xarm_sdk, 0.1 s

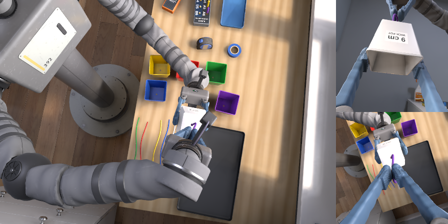R 609 -3 494, -9 38 -92, 97 22 0, 2. L 592 47 344, 29 -70 65, -92 -39 -1, 83. Camera 592 -81 1211, -9 13 -99, 83 56 0
right.set_servo_cartesian([608.9, -2.9, 493.6, 180.0, -22.7, 102.9])
right.set_gripper_position(10)
left.set_servo_cartesian([592.2, 47.3, 343.6, -0.5, -49.7, 113.4])
left.set_gripper_position(568)

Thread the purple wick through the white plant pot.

right.set_gripper_position(34)
left.set_servo_cartesian([591.9, 47.7, 340.6, -0.5, -49.6, 113.3])
left.set_gripper_position(504)
